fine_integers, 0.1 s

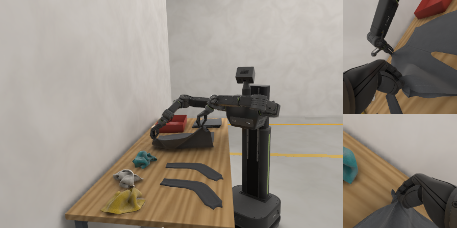R 640 -412 95, 13 10 -99, 57 -82 -1, 0, tips 10 44 100, 17 48 104, 4 51 105, -11 46 103, -23 47 92. L 445 -122 197, 15 8 -99, -42 91 1, 0, tips 15 -41 101, 17 -51 106, 4 -50 104, -11 -45 102, -23 -47 92. Base. Camera 1767 953 676, -67 -70 -22, -71 70 -6
64048,-41189,9467,-29374,-9182,-2423,0,974,4381,9955,1707,4807,10437,369,5143,10470,-1080,4632,10269,-2319,4717,9165,44501,-12202,19721,-6416,29099,653,0,1510,-4063,10091,1697,-5146,10550,354,-4958,10441,-1050,-4543,10217,-2283,-4698,9209,0,0,0

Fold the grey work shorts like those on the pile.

64012,-41204,9545,-29379,-9174,-2433,0,1720,6605,8384,1677,3116,9650,411,4110,10036,-1072,4646,10246,-2312,4713,9166,44256,-12352,19887,-6316,29066,638,0,1815,-6623,8380,1627,-2902,9579,404,-4097,10030,-1050,-4445,10217,-2283,-4598,9209,10,-15,3
